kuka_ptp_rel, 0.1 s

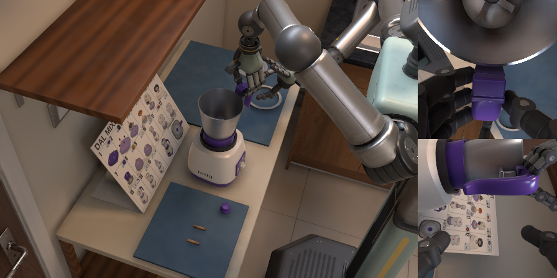R joints 68 84 -119 132 32 13 54, 457 -166 243, 63 78 -1, 0 2 100, 70, tips 0 -47 145, 23 101 131, 0 41 147, -23 103 129. L joints 131 -1 -117 90 -62 42 -27, 497 -56 319, -2 -1 -100, 88 -48 -1, 23, tips 0 21 144, 23 -20 146, 0 -20 146, -23 -19 146. Torso joints 814. Base. Camera 289 1053 1291, 18 -65 -74, -95 -32 5

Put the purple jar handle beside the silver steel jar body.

R: GRIP(60.7)
R: SET_thumb({thumb_x 0.0, thumb_y 2.2, thumb_z 0.0})
L: PTP_REL {A1 -0.27, A2 0.08, A3 -0.04, A4 0.21, A5 0.12, A6 -0.36, A7 0.13}
L: GRIP(8.5)
